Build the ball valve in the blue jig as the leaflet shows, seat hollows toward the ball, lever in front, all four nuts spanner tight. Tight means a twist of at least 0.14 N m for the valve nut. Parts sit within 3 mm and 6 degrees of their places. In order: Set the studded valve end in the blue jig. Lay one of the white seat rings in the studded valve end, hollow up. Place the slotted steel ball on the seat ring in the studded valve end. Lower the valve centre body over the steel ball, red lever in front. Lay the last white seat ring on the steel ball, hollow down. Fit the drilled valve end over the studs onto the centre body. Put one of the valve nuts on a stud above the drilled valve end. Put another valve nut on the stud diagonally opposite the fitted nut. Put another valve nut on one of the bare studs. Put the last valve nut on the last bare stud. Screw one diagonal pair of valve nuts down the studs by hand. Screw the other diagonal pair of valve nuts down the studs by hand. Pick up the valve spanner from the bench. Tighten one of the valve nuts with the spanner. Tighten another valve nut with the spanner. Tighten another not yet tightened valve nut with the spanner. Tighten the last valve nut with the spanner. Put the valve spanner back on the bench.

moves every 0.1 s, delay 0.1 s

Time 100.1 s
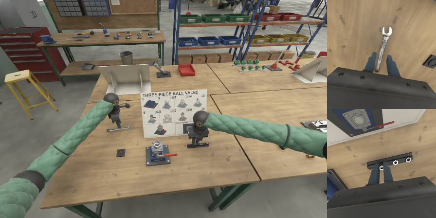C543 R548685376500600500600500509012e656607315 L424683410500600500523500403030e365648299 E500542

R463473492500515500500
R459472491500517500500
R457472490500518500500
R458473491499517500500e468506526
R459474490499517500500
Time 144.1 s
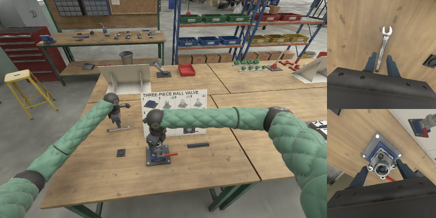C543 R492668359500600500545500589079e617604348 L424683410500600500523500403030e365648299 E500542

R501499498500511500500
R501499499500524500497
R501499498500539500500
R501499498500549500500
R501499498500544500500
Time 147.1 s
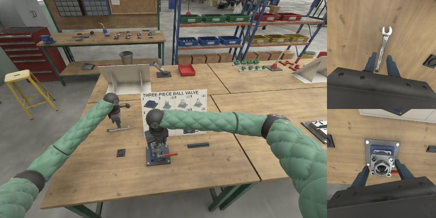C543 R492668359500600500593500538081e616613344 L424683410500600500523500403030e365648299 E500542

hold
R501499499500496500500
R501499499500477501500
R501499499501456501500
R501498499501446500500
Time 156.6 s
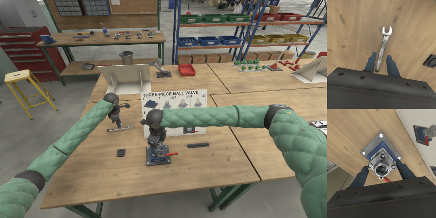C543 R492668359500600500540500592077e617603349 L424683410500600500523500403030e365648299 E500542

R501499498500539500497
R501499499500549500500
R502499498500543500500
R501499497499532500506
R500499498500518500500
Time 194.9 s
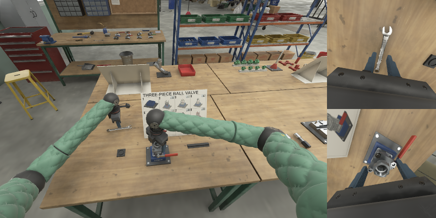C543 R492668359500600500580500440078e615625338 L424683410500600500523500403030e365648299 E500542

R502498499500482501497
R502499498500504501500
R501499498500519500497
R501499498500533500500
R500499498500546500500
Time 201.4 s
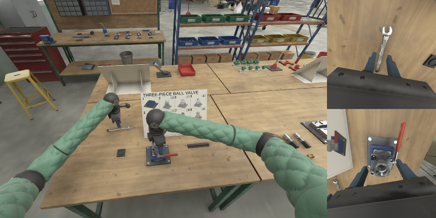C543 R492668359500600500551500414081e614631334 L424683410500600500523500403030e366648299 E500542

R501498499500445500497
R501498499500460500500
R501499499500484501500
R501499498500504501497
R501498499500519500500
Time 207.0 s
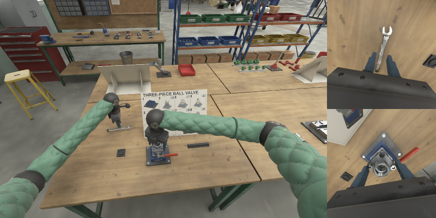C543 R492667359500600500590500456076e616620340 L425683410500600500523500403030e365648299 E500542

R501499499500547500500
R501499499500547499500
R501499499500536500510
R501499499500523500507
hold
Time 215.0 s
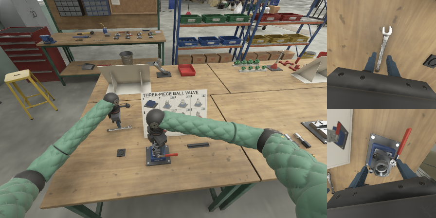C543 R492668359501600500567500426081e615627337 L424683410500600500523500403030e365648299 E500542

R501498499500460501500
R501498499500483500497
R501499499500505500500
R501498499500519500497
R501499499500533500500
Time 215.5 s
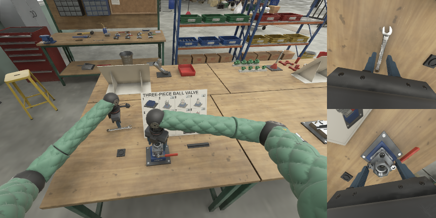C543 R492667359500600500590500456075e616620341 L424683410500600500523500403030e365648299 E500542

R501499499500546500500
R501499498500548500500
R500499498501538500505
R500499498501523500500
hold
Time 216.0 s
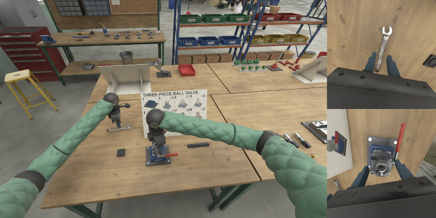C543 R492667359501600500540500408076e614629335 L424683410500600500523500403030e365648299 E500542

R501499499500502501500
hold
R501499499500486500500
R501499499500463500500
R501499499500448500500
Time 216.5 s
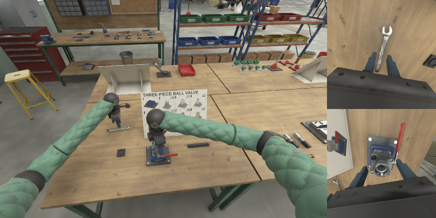C543 R492667359500600500550500413081e614629335 L424683410500600500523500403030e365648299 E500542

R501498499500444500500
R501498499500460500500
R501498499500482500500
hold
hold
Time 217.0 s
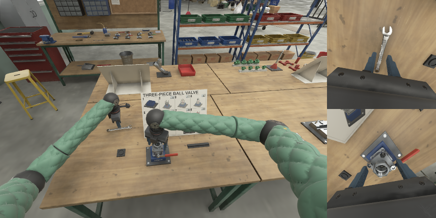C543 R492667359501600500593499464081e616619341 L425683410500600500523500403030e366648299 E500542

R501499499500501501497
R501499499500504500500
R501499499500513500500
R501498499500524500497
R501499499500538500500
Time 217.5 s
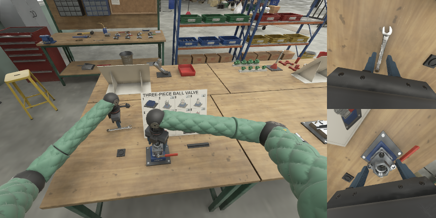C543 R492667359500600500588500452077e616620340 L424683410500600500523500403030e365648299 E500542

R501499499500548500497
R501499499500542500500
R501499499500531499505
R501499499500517499500
hold
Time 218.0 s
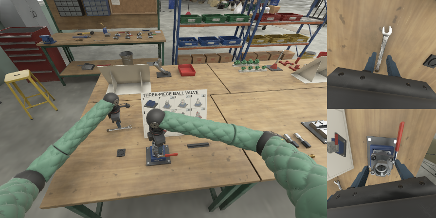C543 R492667359500600500538500408074e614630335 L424683410500600500523500403030e365648299 E500542

R501499499500501500500
R501499498500497500500
R501499498501477500500
R500498499501456501500
R501498500500446501500
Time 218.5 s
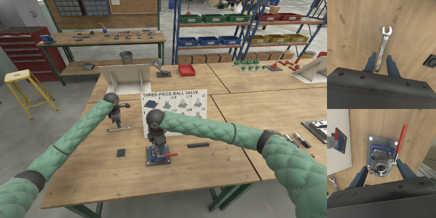C543 R492668359500600500556500417081e615628336 L424683410500600500523500403030e365648299 E500542

R501499499500448500497
R501499499500468500500
R501498499500491500500
R501498499500511500497
R501498498500525500500
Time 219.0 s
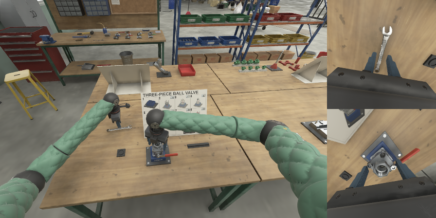C543 R492667359500600500592500460076e616619341 L425683410500600500523500403030e366648299 E500542

R501499498500539500497
R501499499500548500500
R501499499500543500500
R501499499500532500506
R501500499500517500500
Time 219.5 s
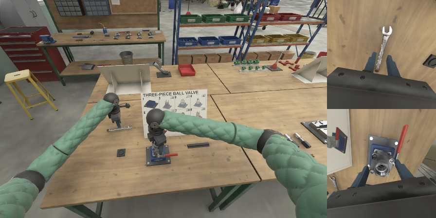C543 R492667359500600500545500411073e615628336 L424683410500600500523500403030e365648299 E500542

R501499499
hold
R500499499500496500500
R501499499500477500500
R501498499500456500500
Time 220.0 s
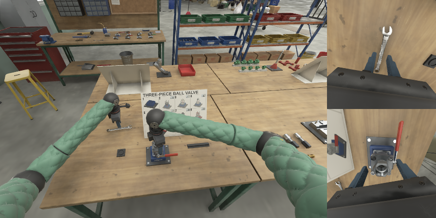C543 R492668359500600500542499409081e614630335 L424683410500600500523500403030e365648299 E500542

R501498499501446501500
R501499499500449501497
R501498499500468500500
R501498499500492500500
R501499498500511500500
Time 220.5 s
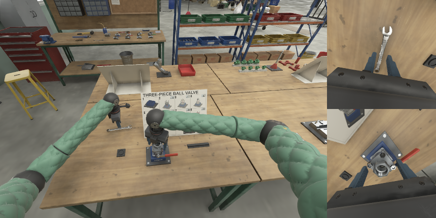C543 R492667359500600500593500463078e616619341 L424683410500600500523500403030e365648299 E500542

R501499499500524500497
R501498499500539500500
R501498499500548500497
R501499499500544500500
R501499499500531500505
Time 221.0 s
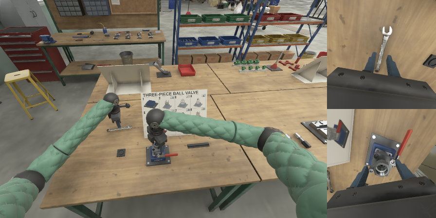C543 R492667359500600500555500417074e615626337 L424683410500600500523500403030e365648299 E500542

R501499498500517500500
R501499499
hold
R500499499500496500500
R500499499500477500500
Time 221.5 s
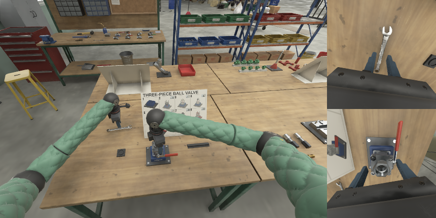C543 R492667359500600500537499407081e614630335 L424683410500600500523500403030e365648299 E500542

R501499499501456500500
R502498499501446501500
R501498498500448501497
R501498499500468500500
R501498499500493500500
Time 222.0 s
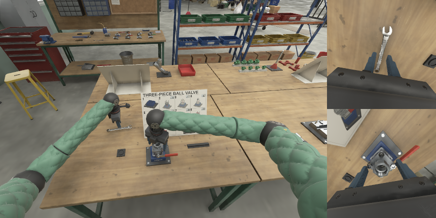C543 R492667359500600500592500460078e616620341 L424683410500600500523500403030e365648299 E500542

R501499499500511500497
R501499499500524500500
R501499499500539500497
R501499499500549500500
R501499498500543500500
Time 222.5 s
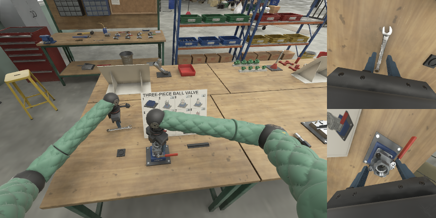C543 R492667359500600500569500428076e616623339 L424683410500600500523500403030e365648299 E500542

R501500499500532500506
R501500499500517500500
R501499499500506500500
hold
R501498499500496500500
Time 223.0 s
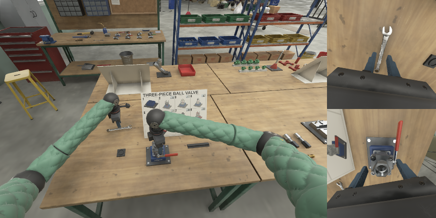C543 R492668359500600500536500407081e614630335 L424683410500600500523500403030e365648299 E500542

R501498499500476500500
R500499499500456500500
R501498499500447500500
R501498499500449501497
R501498499500469501500
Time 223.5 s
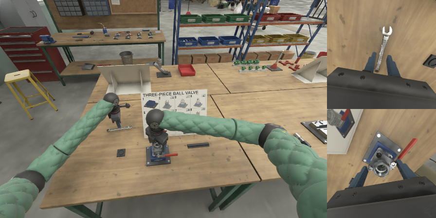C543 R492667359501600500585500447081e616622339 L424683410500600500523500403030e365648299 E500542

R501499499500492500497
R501499499500511500500
R501499499500525500497
R501499498500539500500
R501499498500548500500
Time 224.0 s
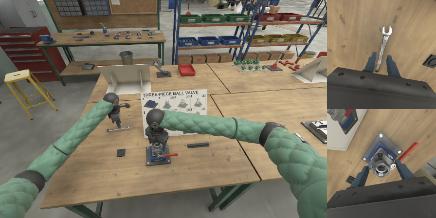C543 R492667359500600500581500441076e616621340 L424683410500600500523500403030e365648299 E500542

R501499499500543500500
R500499498500531500506
R500499498500518500500
hold
hold
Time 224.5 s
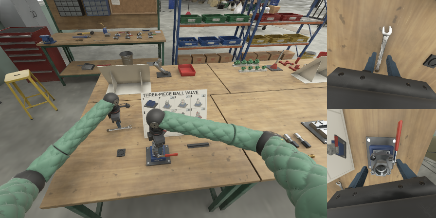C543 R492667359500600500536500407081e614630335 L424683410500600500523500403030e365648299 E500542

R501499499500496500500
R501499499500477500500
R501499499501456500500
R501498500501446501500
R501498499500447501500
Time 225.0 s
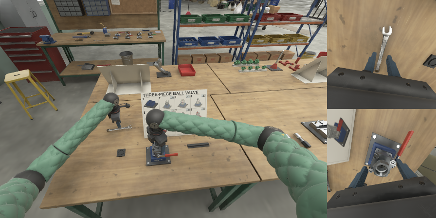C543 R492668359501600500572500431081e615625338 L424683410500600500523500403030e365648299 E500542

R502498499500467500500
hold
hold
hold
R501499499500501500497
R500499499500503500500
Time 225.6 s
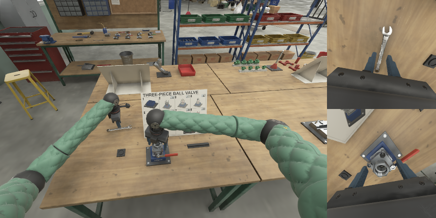C543 R492667359500600500593500464081e616618341 L424683410500600500523500403030e365648299 E500542

R500499499500513500497
R501499499500525500500
R501499499500539500497
R501499499500547500500
R500499498500543500500
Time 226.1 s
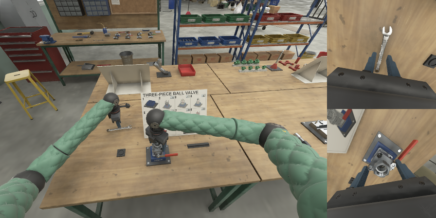C543 R492667359501600500575500434077e616623339 L424683410500600500523500403030e365648299 E500542

R500499498500531500505
R501499498500517500500
hold
hold
R501499499500496500500
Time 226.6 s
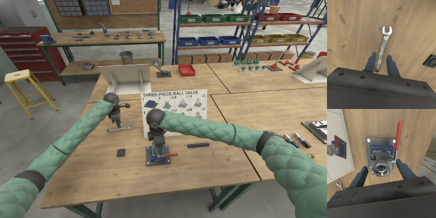C543 R492667359500600500536500407081e614630335 L424683410500600500523500403030e366648299 E500542

R500499499500477500500
R500498499500456501500
R501497500500447501500
R501498499500448500497
R501499499500468500500
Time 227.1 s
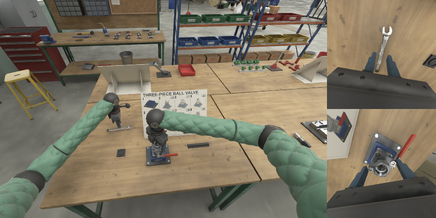C543 R492667359500600500579500439081e616622339 L424683410500600500523500403030e365648299 E500542

R501499499500491501497
R502499499500511501500
R501499498500525500497
R501499498500540500500
R501499498500549500500
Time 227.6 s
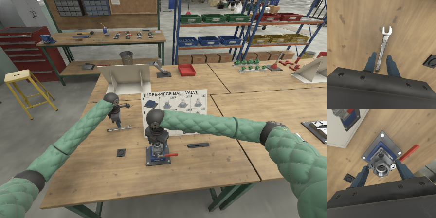C543 R492667359500600500585500448076e616620340 L424683410500600500523500403030e365648299 E500542

R501499499500544499500
R501499499500532499506
R501499499500517500500
hold
hold
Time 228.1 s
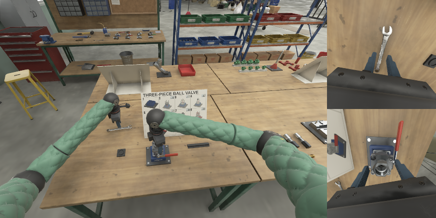C543 R492667359500600499537499407081e614629335 L425683410500600500523500403030e366648299 E500542

R501499499501496500500
R501499499501477500500
R501499498500456500500
R501498499500446500500
R501498499500448500497
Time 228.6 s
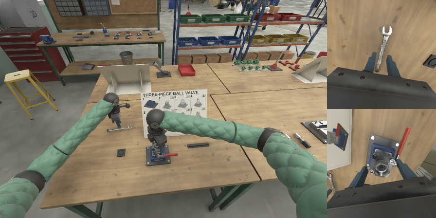C543 R492668359500600500564500424082e615625338 L424683410500600500523500403030e365648299 E500542

R501498499500468500500
R501498499500492501497
R501499499500511501500
R501499499500525500497
R501499499500539500500
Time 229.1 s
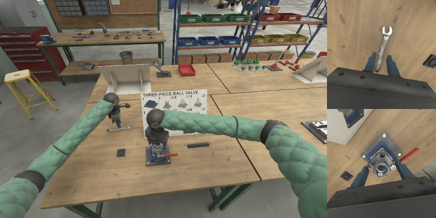C543 R492667359500600500590500457076e617619341 L425683410500600500523500403030e366648299 E500542

R501499498500548500500
R501499499500543500500
R501500499500532500506
R501500499500518500500
R501499499500506500500
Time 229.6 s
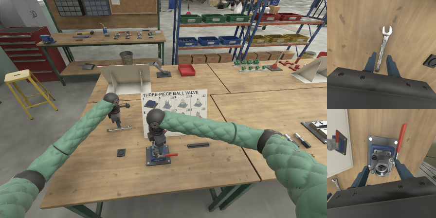C543 R492667359500600500541500409073e615629335 L425683410500600500523500403030e366648299 E500542

hold
R500499499500496500500
R500498499500477500500
R501498499500456500500
R501498499500446500500
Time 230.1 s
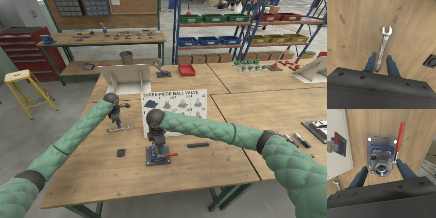C543 R492668359500600500549500413081e615628336 L424683410500600500523500403030e365648299 E500542

R501498499500449500497
R501498499500469501500
R501498499500492501500
R502499498500511500497
R502499499500524500500
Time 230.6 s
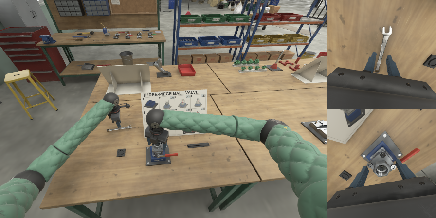C543 R492667359500600500593500462078e616618341 L425683410500600500523500403030e366648299 E500542

R501499499500539500497
R501499499500549500500
R500499498500544500500
R501500499500533500506
R501500499500517500500
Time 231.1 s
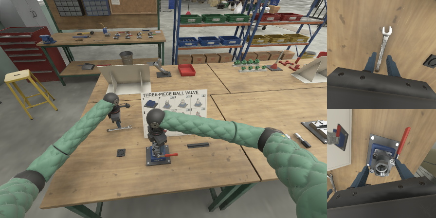C543 R492667359500600500550500413073e615627336 L424683410500600500523500403030e365648299 E500542

hold
R501498499500501500500
R500499498500497500500
R500499498500477500500
R501498499500456500500
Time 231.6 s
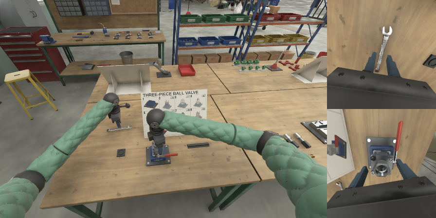C543 R492667359500600500538500408082e614629335 L424683410500600500523500403030e365648299 E500542

R501498500501447500500
R501499499500449500497
R501498499500469501500
R501498499500492501500
R502499498500511500497
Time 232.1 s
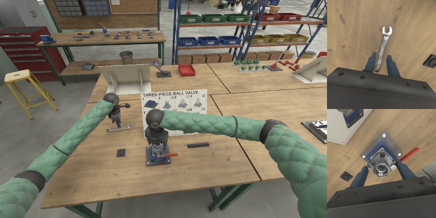C543 R492667359500600500593500462079e616618342 L425683410500600500523500403030e366648299 E500542

R501499499500525500500
R501499499500539500497
R501499499500548500500
R501499499500544500500
R501499499500532500506
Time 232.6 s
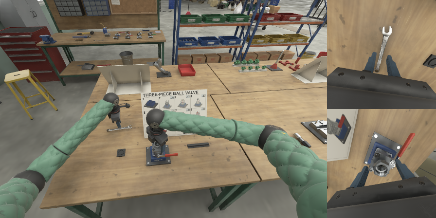C543 R492667359500600500562500422075e615625338 L424683410500600500523500403030e365648299 E500542

R501499499500517500500
hold
hold
hold
hold
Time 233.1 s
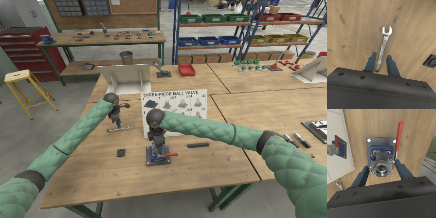C543 R492667359500600500537500407073e614629335 L424683410500600500523500403030e365648299 E500542

hold
hold
R501499498500497500500
R501499498500477500500
R501498499500456501500
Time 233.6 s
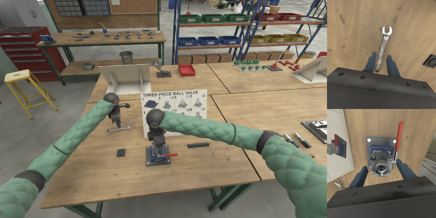C543 R492668359501600500542500409081e614629335 L424683410500600500523500403030e365648299 E500542

R501498500500446501500
R501499499500449500500
R501498499500468500500
R501498499500488500500
hold
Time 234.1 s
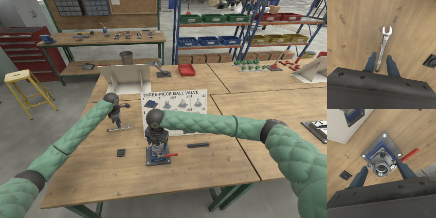C543 R492667359500600500593500464081e616618342 L424683410500600500523500403030e366648299 E500542

hold
R501499499500501501497
R501499499500504501500
R501499499500513500500
R501499499500524500497
R501498499500538500500
